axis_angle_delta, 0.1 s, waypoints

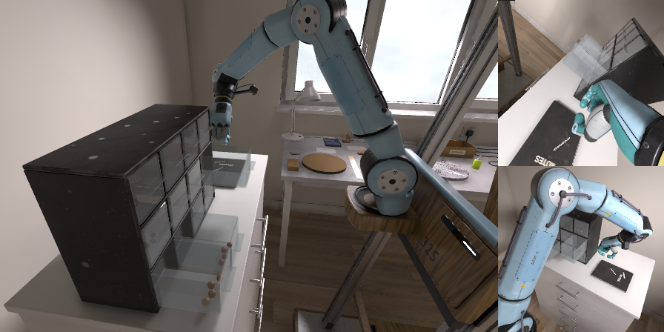R 698 -193 144, 0 0 -100, -5 100 0, 5, tips 17 31 105, 19 58 106, 6 44 72, -10 40 65, -21 39 59. Camera 502 586 463, 13 -88 -45, -99 -15 1

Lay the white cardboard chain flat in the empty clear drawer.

position: 1.2 -1.6 -2.1; rotation: 0.00 0.00 1.00 13.7; gripper: 0.8; thumb: 0.0 -0.1 0.1; index: -0.1 0.4 0.2; middle: 0.0 0.0 0.2; ring: 0.0 0.0 0.2; little: 0.0 -0.1 0.1
